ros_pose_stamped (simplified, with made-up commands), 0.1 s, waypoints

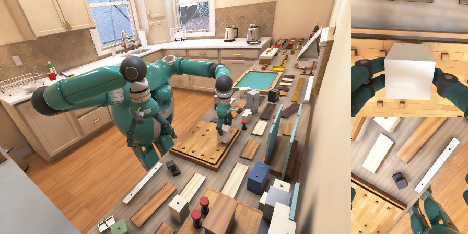R 402 -363 279, 0 0 -100, -79 -62 -1, 126, tips 0 -75 146, 12 74 147, -12 74 147. L 503 0 111, 0 0 -100, 1 -100 0, 45, tips 0 31 145, 12 -31 147, -12 -31 147. Base. Camera 794 -684 639, -56 66 -51, 80 58 -13
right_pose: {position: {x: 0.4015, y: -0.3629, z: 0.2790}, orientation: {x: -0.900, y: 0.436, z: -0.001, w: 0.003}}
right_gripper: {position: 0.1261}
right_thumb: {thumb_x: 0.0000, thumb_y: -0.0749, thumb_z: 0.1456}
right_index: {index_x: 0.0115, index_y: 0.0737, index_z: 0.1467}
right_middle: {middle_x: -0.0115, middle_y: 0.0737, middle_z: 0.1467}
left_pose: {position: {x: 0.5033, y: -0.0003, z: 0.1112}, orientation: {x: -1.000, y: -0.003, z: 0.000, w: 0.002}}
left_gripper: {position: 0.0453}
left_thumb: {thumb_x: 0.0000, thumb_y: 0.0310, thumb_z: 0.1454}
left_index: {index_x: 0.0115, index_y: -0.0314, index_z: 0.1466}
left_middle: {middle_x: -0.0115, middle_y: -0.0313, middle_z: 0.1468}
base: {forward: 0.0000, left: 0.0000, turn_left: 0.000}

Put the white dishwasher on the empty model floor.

right_pose: {position: {x: 0.4013, y: -0.3627, z: 0.2789}, orientation: {x: -0.900, y: 0.437, z: -0.001, w: 0.005}}
right_index: {index_x: 0.0115, index_y: 0.0736, index_z: 0.1468}
right_middle: {middle_x: -0.0115, middle_y: 0.0736, middle_z: 0.1468}
left_pose: {position: {x: 0.5016, y: -0.0029, z: 0.1048}, orientation: {x: -1.000, y: -0.005, z: 0.000, w: 0.002}}
left_gripper: {position: 0.0298}
left_thumb: {thumb_x: 0.0000, thumb_y: 0.0211, thumb_z: 0.1433}
left_index: {index_x: 0.0115, index_y: -0.0232, index_z: 0.1453}
left_middle: {middle_x: -0.0115, middle_y: -0.0232, middle_z: 0.1448}
base: {forward: 0.0001, left: 0.0003, turn_left: 0.000}
